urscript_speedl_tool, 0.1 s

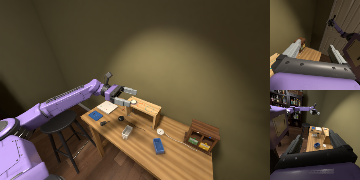R 415 252 49, -80 6 59, 53 -37 76, 90. L -17 253 374, 95 12 -29, -29 0 -96, 94. Base. Camera 1520, 0 49 87, 100 0 0

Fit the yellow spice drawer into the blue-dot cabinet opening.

speedl(in_tool([-0.041, 0.152, 0.147, -0.55, 0.19, 0.67]), a=5) # right
rq_move(27) # right
speedl(in_tool([0.000, 0.000, 0.000, 0.00, 0.00, 0.00]), a=5) # left
rq_move(0) # left
set_base([0.000, 0.000, 0.00])
